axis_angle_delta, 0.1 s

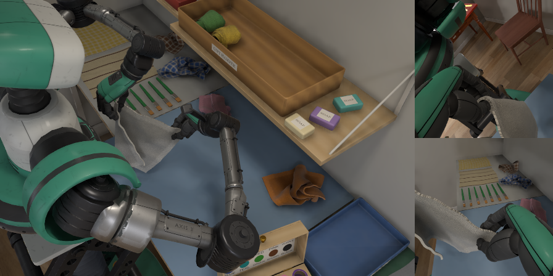R 348 54 211, -54 30 -79, 49 87 -1, 1, tips 15 42 122, 21 58 125, 4 57 124, -13 54 122, -27 56 110. L 214 123 336, 0 0 -100, 95 -31 0, 0, tips 17 -43 123, 21 -57 125, 4 -55 124, -12 -52 122, -27 -54 109. Base. Camera -26 -653 1092, 38 55 -75, 83 -56 1

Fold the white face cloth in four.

right position: 0.5 -0.9 0.6; rotation: -0.52 -0.85 0.01 5.5; gripper: 0.0; thumb: 0.1 0.9 -0.3; index: -0.1 -0.7 -0.2; middle: 0.0 -0.1 -0.1; ring: 0.0 -0.1 0.0; little: 0.0 0.0 0.0
left position: -0.5 -0.1 -1.0; rotation: 0.00 0.01 -1.00 7.0; thumb: -0.1 -0.8 -0.3; index: -0.1 0.7 -0.3; middle: 0.0 0.0 0.0; ring: 0.0 0.0 0.0
